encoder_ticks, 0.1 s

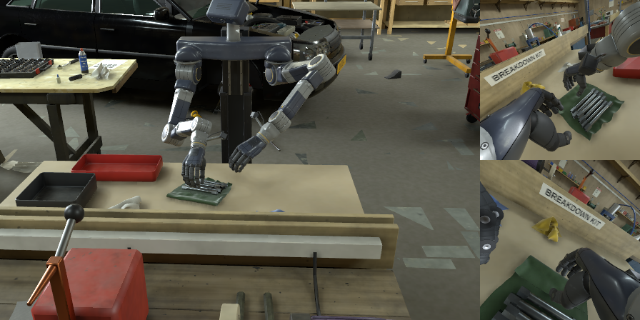R joints 16 36 -46 88 -4 -73 49, 614 -102 881, 23 9 -97, 95 -24 20, 34, tips 15 22 124, 21 71 125, 4 71 125, -13 72 121, -27 74 109. L joints 32 104 -125 80 -5 22 132, 559 44 937, -12 -39 -91, -75 64 -17, 44, tips 15 -17 124, 21 -76 125, 4 -77 125, -13 -77 122, -27 -79 109. Torso joints 560. Base. Camera 2231 146 1744, -90 -5 -43, -5 100 -1
2230,2456,1528,3046,2004,1217,2606,34,15,22,124,21,71,125,4,71,125,-13,72,121,-27,74,109,2411,3229,624,2960,1986,2301,3547,44,15,-17,124,21,-76,125,4,-77,125,-13,-77,122,-27,-79,109,560,0,0,2048

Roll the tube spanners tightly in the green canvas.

2227,2462,1530,3032,2012,1213,2601,34,15,22,124,21,71,125,4,71,125,-13,73,121,-27,74,109,2411,3229,624,2960,1986,2301,3547,44,15,-16,124,21,-76,125,4,-76,125,-13,-77,122,-27,-79,109,560,0,0,2048
